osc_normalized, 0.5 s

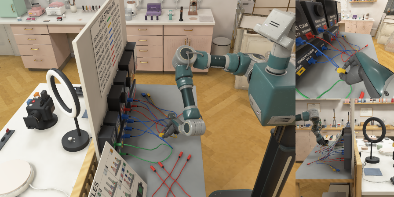R 497 -18 104, 59 -9 -80, -15 -99 0, 4, tips 17 33 124, 16 60 125, 7 45 62, -10 43 56, -22 42 51. Base. Camera 576 896 972, 0 -81 -58, -100 3 -3

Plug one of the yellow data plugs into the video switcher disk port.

[0.614, 0.084, -0.231, -0.012, -0.022, 0.024, 1.00, 0.003, 0.055, -0.027, 0.014, -0.062, -0.030, 0.000, 0.000, 0.000, 0.000, 0.000, 0.000, 0.000, 0.000, 0.000, 0.000, 0.000, 0.000]
